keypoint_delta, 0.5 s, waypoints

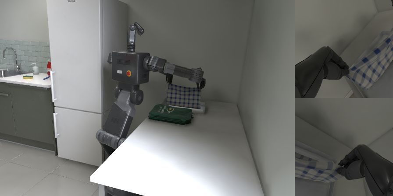R 507 419 1983, 11 98 19, 46 -22 86, 0, tips 17 35 126, 23 50 126, 3 50 127, -13 47 121, -28 49 110. L 243 397 2069, 14 97 18, -61 23 -76, 0, tips 16 -39 126, 20 -51 126, 4 -47 126, -13 -47 122, -28 -49 110. Base. Camera 1450, 1 26 96, 100 -4 0

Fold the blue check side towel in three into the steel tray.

R492532470495501495491504488t500523492i497489495m502492496r500500500l500500500 L492532470493501491494503491t501478492i500512496m501506497r500499499l500500500 B500500500
